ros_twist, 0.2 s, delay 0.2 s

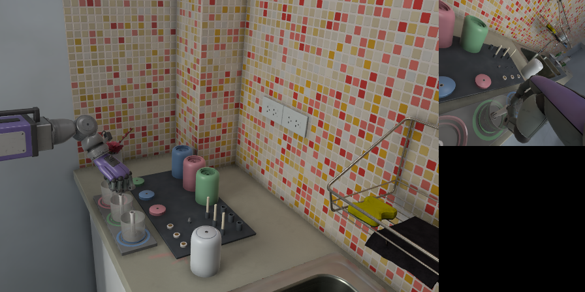R 591 -186 100, 0 0 -100, 28 -96 0, 0, tips 18 37 104, 20 55 103, 7 32 73, -8 29 66, -17 31 59. Base. Camera -36 -1105 746, 70 59 -40, 66 -75 5

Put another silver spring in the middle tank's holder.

twist: {linear: {x: 0.002, y: -0.001, z: -0.007}, angular: {x: 0.00, y: 0.00, z: 0.00}}
gripper: {position: 0.000}
thumb: {thumb_x: 0.000, thumb_y: 0.000, thumb_z: 0.000}
index: {index_x: 0.000, index_y: 0.000, index_z: 0.000}
middle: {middle_x: 0.000, middle_y: 0.000, middle_z: 0.000}
ring: {ring_x: 0.000, ring_y: 0.000, ring_z: 0.000}
little: {little_x: 0.000, little_y: 0.000, little_z: 0.000}
cmd_vel: {linear: {x: 0.000, y: 0.000}, angular: {z: 0.00}}
